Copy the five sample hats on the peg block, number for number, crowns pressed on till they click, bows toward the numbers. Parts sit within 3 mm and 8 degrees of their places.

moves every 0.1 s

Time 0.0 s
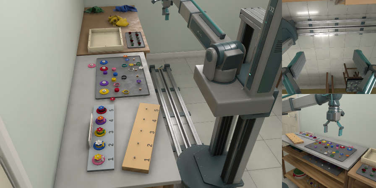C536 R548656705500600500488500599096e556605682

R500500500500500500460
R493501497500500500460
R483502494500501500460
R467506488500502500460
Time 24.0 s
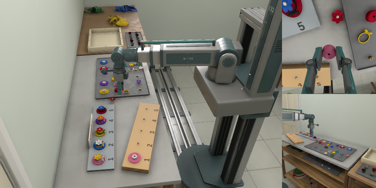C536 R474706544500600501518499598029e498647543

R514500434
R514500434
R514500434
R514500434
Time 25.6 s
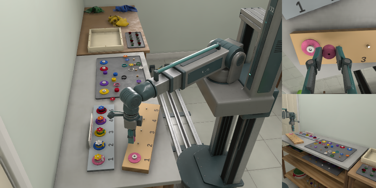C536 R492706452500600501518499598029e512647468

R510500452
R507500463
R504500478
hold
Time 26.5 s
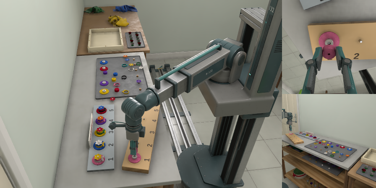C536 R494709439500600500518500598029e513650455

R500523500
R500517500
R500512500
R500510500
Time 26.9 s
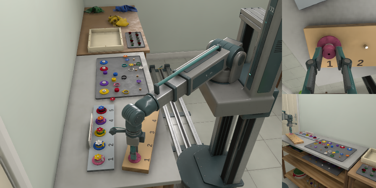C536 R494716439500600500518500598029e513656455

R500509500
R500509500
R500509500
hold
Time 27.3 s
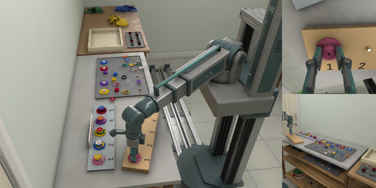C536 R494718439500600500518500598029e513658455

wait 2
R500502500
R500498500
R500497500
hold
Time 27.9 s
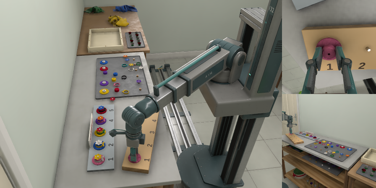C536 R494718439500600500518500598029e513658455

hold
R500499500
hold
hold
R500502500
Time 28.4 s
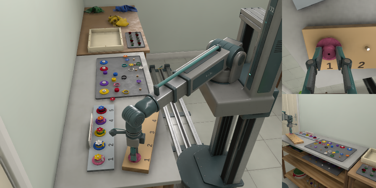C536 R494718439500600500518500598029e513657455

R500504500500500500510
hold
R500502500
hold
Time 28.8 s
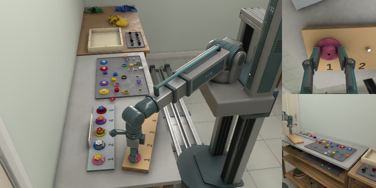C536 R494719439500600500518500598039e513658455

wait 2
R500490500
R500479503
R499472516500499500500
R498474533500497500509
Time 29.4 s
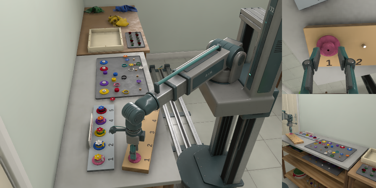C536 R494713441500600500518500598039e513653456

R496481550500496500500
R496487561500494500500
R496494567500494500500
R496497569500493500500
